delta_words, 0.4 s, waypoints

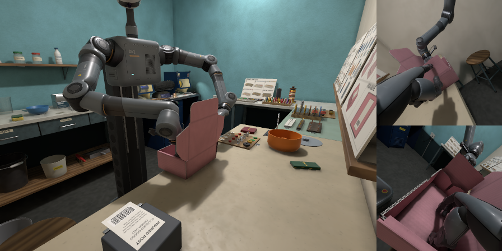R -9 365 660, 6 100 -3, 61 -1 80, 51, tips 17 13 123, 27 80 124, 6 80 124, -16 80 121. L 125 307 878, -19 94 -28, 53 34 78, 0, tips 35 -78 94, 34 -145 94, 6 -41 65, -13 -38 59. Base. Camera 1204, 0 30 96, 100 1 0

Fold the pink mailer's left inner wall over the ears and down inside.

R left 3 down 11 near 1 tipaway 0 open 3t501500500i500504500m500500500r500500500 L right 2 up 2 near 6 cw 2i501495493m500500500r500500500 B500500500
